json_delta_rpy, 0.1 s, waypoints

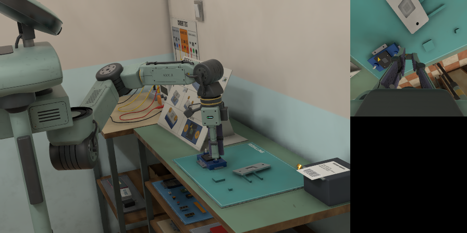R 644 13 74, 0 -1 -100, -50 -87 1, 16. Camera 111 -1446 638, 26 92 -27, 95 -30 -11

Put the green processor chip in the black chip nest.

{"arm": {"position": {"x": 5.8, "y": 42.9, "z": 1.0}, "rotation": {"roll": 0.4, "pitch": 0.3, "yaw": 17.5}, "grip": 0.12}}
